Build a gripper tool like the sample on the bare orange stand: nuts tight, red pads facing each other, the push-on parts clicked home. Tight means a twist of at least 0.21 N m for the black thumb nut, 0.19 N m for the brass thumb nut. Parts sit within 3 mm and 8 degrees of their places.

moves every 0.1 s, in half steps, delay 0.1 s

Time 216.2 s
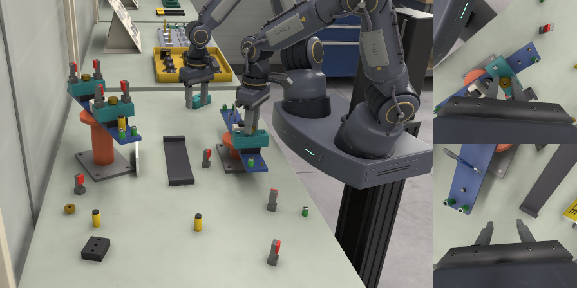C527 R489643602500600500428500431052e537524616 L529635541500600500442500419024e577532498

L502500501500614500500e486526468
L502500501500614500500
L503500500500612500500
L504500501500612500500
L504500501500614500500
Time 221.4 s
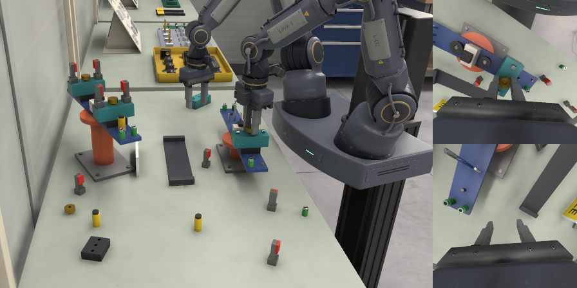C527 R489643602500600500428500431052e538525616 L529636541500600500557500418023e579528507

L503500500500528500500
L503500500500572500500
L503500500500602500500
L503500500500608500500
L503500500500608500500
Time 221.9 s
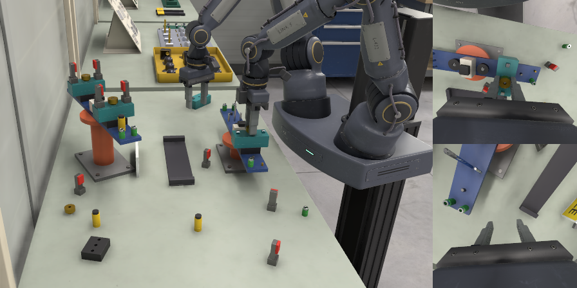C527 R489643602500600500428500431052e538525617 L529636541500600500515500401023e579529504

L503500500500608500500
L503500500500610500500
L503500500500608500500e487522466
L503500500500610500500
L503500500500608500500
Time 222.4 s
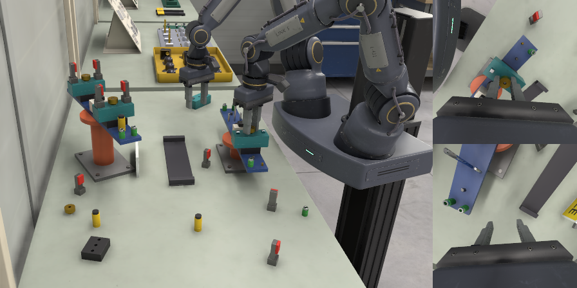C527 R489643602500600500428500431052e538525617 L529636541500600500423500437023e576534496

L503500500500608500500
L503500500500610500500
L504500501500608500500
L504500501500610500500
L504500501500606500500e484532471
